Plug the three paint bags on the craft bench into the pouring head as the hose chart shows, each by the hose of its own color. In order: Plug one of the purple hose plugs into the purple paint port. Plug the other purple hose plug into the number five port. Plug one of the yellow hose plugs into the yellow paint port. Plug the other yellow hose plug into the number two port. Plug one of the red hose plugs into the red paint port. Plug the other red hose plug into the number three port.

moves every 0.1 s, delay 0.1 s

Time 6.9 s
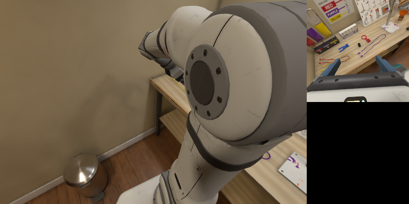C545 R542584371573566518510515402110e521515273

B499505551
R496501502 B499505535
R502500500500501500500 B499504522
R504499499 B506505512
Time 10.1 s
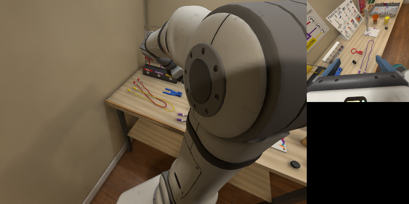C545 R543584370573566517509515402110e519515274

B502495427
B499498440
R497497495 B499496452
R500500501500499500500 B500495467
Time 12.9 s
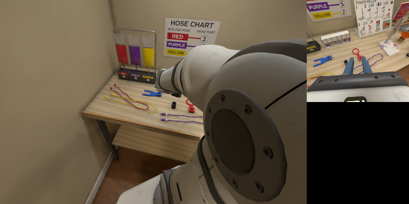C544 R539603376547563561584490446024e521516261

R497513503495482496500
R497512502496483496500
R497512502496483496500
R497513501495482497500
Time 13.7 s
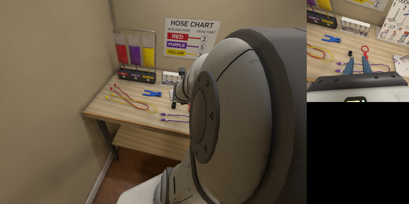C544 R536615377516570570597476503024e517516264

R496513501496482499500
R497514501495482499500
R497514500495482499500
R496514500496482500500
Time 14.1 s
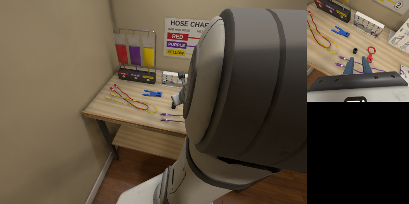C544 R534621377498575566592476531024e518515271

R496513500496482501500
R496513500496482501500
R496513500496482502500
R496512500497482502500
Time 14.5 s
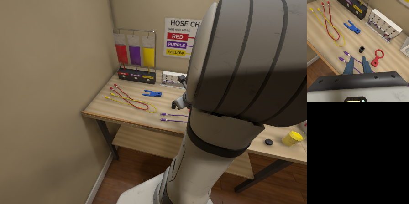C544 R533626377478578559580480556024e521515281

R497513499497482503500
R496513499497482504500
R496513499497482505500
R496513499498482505500
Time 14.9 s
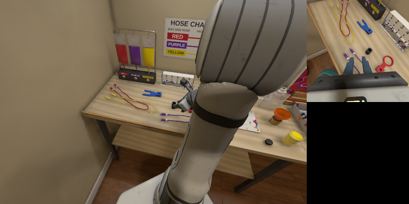C544 R531632377459578547563487577024e527517293

R496512498498483505500
R497512498498483506500
R496513498498482507500
R497513499498483507500
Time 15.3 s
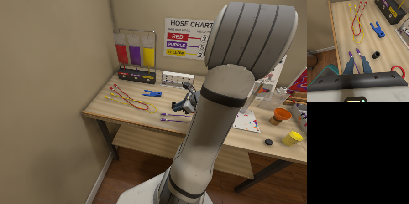C544 R529637376441575532541494591024e535521306

R497513499499484507500
R497513498499484508500
R497512498499485507500
R497511499499488506500
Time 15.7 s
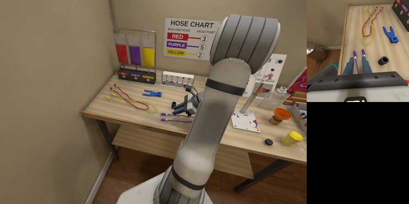C544 R528643375428568515519498598024e543528319

R497512499499492504500
R499513500499495502500
R499508501500498501500
hold
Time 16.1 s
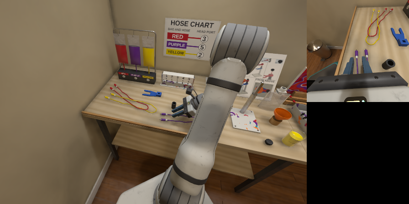C544 R527648375424564508510500599024e546532325

hold
hold
hold
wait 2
R492506498
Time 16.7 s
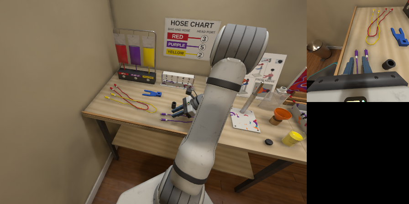C544 R527648375424564508510500599024e546532326

R484513497
R480516497
R481517498499501500500
R485515500
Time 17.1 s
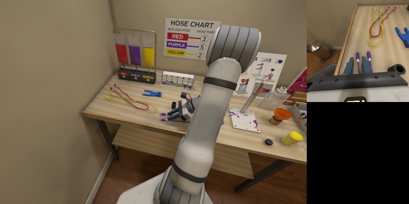C544 R519654374424564508511500599024e544534330

R488511501
R493507500
R496504500
R497502500
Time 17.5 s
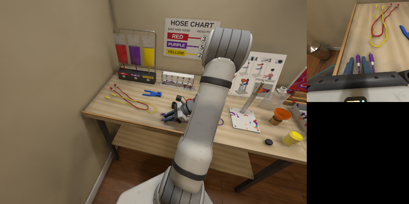C544 R516658375424564508511501599024e543536333

R497502500500500500497
R498502500
R498501501
hold
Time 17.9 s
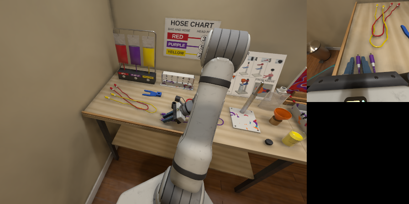C544 R515659375424564508511501599021e543537333

R500500500
R501500500500500500479
hold
R500500500
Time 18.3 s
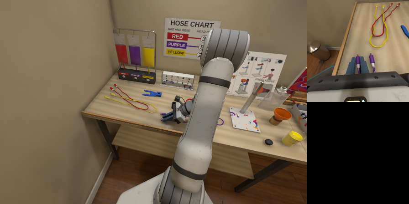C544 R515659375424564508511501599012e543537333

hold
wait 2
R501491500
R502480500
R502469499
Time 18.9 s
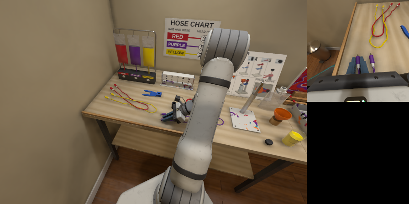C544 R515656375424565508511501599012e542534330

R503462499
R504455500
R506450500
R511449499
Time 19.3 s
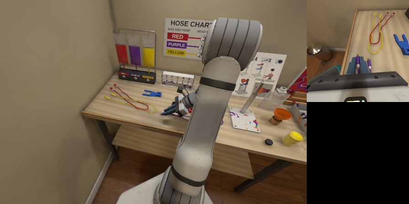C544 R516641375424565508511501599012e538527320

R517451499
R525455500
R531459501
R533464503502502500500
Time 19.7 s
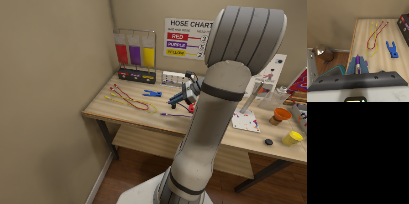C544 R524620375424565508511501599012e535521307

R531467505505505498500
R525469509507509495500
R520471514509512493500
R514470519511513493500
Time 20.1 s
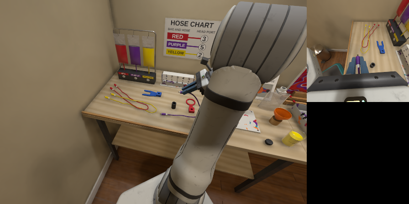C544 R537605377428567518519494598012e534519299

R511468522511513493500
R507466525511513494500
R503465528512513495500
R503464528512513496500
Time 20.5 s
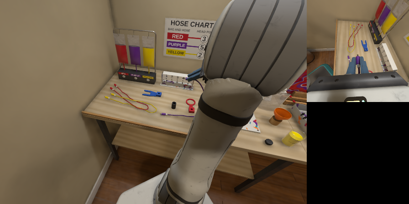C544 R542589388442569545538474589012e527516288

R503464528512514498500
R503464528512514499500
R503464527512515500500
R502463527511515502500
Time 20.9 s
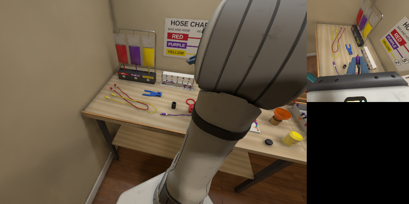C544 R544576399455562564551460576012e524515284

R501464528511515503500
R499465530511514505500
R495467532510514507500
R487473536508513509500
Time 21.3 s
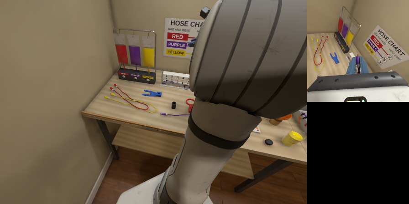C544 R544558413470547583570451552012e521515282

R479483538506512511500
R472501533503512512500
R468518526499511513500
R468528519497511513500
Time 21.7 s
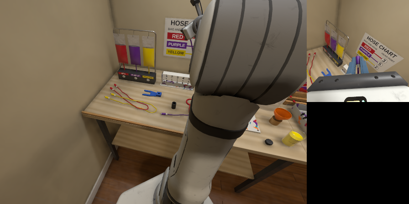C544 R536553427479538590584459536012e522516286

R470534514495512513500
R470536509494512512500
R470538508493512511500
R471540508492513510500
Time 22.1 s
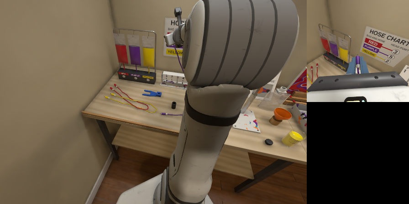C544 R523567434488540591595478522012e520516292

R470541509492513509500
R469541508492513508500
R469542507492513507500
R469542507492512505500
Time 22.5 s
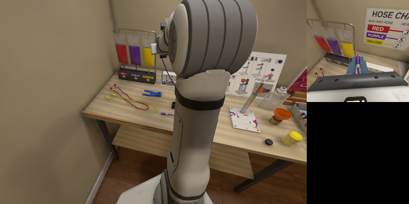C544 R510585438500549587600494504012e517518301

R469542508493511504500
R469542508493511504500
R469541508494511503500
R469541507494510501500
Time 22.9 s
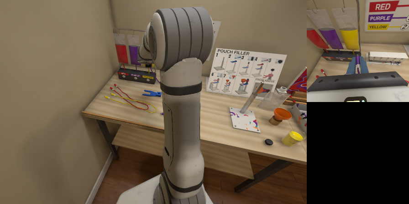C544 R495605442513560579599500484012e506525318

R468541508495508501500
R468540509
R468539509
R467539508500500500500
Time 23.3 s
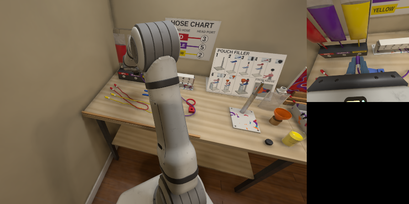C544 R483621445519565574597500475012e499532328

R467539509
R469539512
R472538514
R479533518
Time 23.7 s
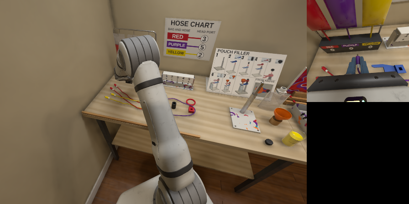C544 R467641450520565574597500474012e486547342

R488526521
R496517521
R501510518
R502504510
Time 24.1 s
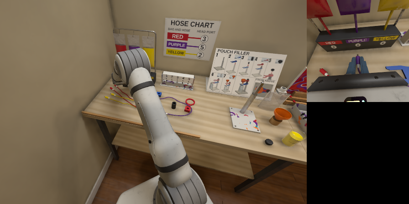C544 R463651459520565574597500474012e483557349

hold
hold
hold
hold
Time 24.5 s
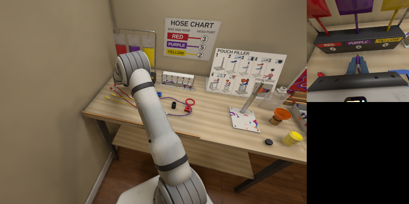C544 R463652461519565574597500475012e483558350

R500500500
hold
hold
hold
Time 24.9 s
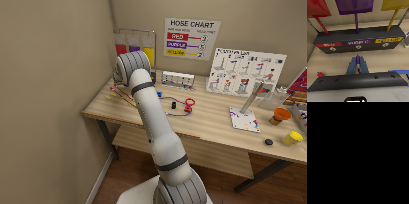C544 R463652461519565574597500475012e483558350

hold
hold
hold
hold
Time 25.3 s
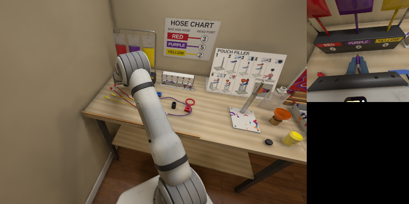C544 R463652461519565574597500475012e483558350

hold
hold
hold
hold
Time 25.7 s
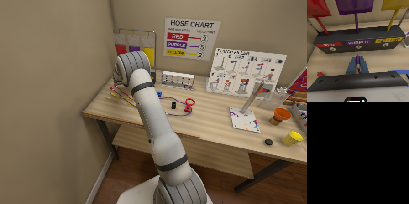C544 R463652461519565574597500475012e483558350

hold
hold
hold
hold
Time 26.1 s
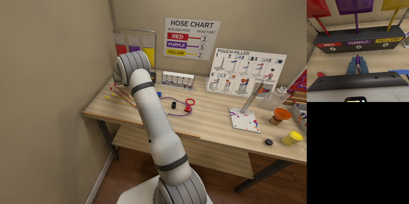C544 R463652461519565574597500475012e483558350

hold
hold
hold
hold
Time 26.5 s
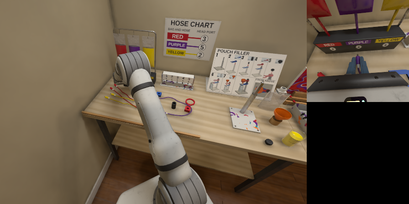C544 R463652461519565574597500475012e483558350

hold
hold
hold
hold
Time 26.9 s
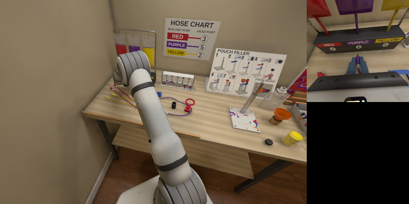C544 R463652461519565574597500475012e483558350

hold
hold
hold
hold
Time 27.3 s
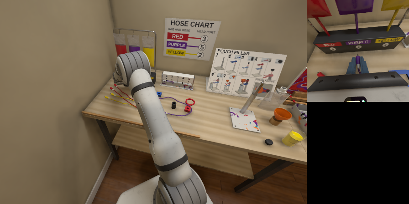C544 R463652461519565574597500475012e483558350

hold
hold
hold
hold
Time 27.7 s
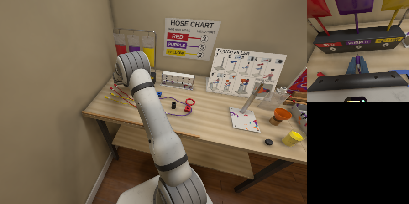C544 R463652461519565574597500475012e483558350

R502500504
R504500507
R505501509
R505500509
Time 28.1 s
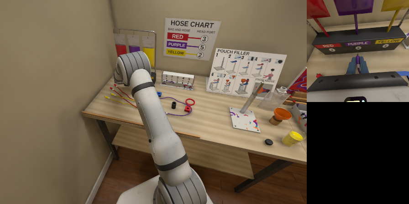C544 R465652463520565574597500474012e484559351

R504500509500501500500
R503500508
R503501507
R502500507
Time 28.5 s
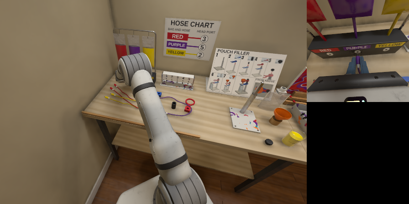C544 R466653467520565573596500474012e485561353

R502499507
R502499507
R502499507501500500500
R502499509
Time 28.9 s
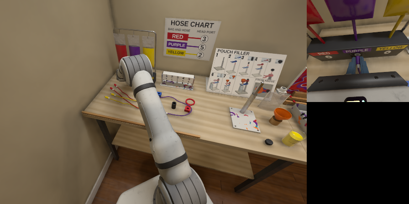C544 R467653469520565573596500474012e485563354

R503499510
R503499511
hold
hold
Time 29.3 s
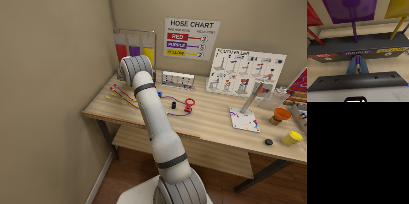C544 R467652471520565573596500473012e485564356

hold
R502500505
R501500502
R500500500
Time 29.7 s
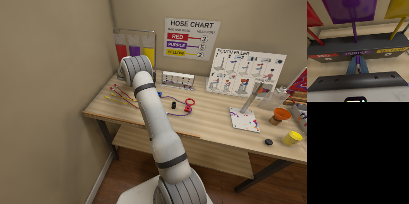C544 R467652471520565573596500474012e485563355

R500500499
R500500498
hold
hold
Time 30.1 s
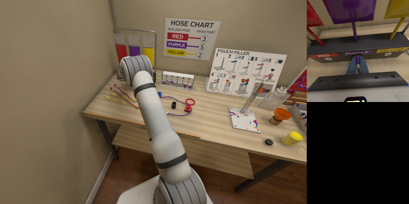C544 R467652470520564574596500474012e485563355

R500500499499500500515
R500500500499500500514
hold
hold
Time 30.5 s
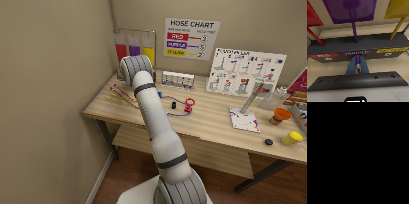C544 R467653470520565574597500474018e485563355

hold
hold
hold
R499491492
R499481484500499500500
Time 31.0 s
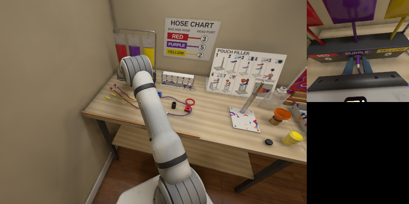C544 R467652470520565574596500474026e485563355

R503477475499494498500
R509479471497489496500
R516484470495485495500
R520490470494483495506
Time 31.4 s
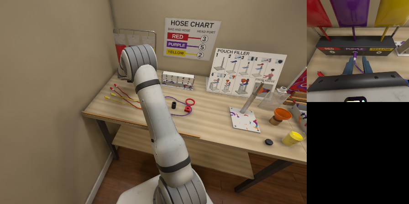C544 R470642458512567574599495489026e491548345

R523496472494483495500
R524499474495483495500
R524500475495483496500
R524500476495482497500
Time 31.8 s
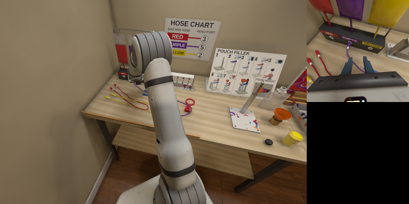C544 R480641446498572569598488515032e500538337

R523500476496482497500
R522501475496482497500
R522501475497482498500
R523500475497482499500
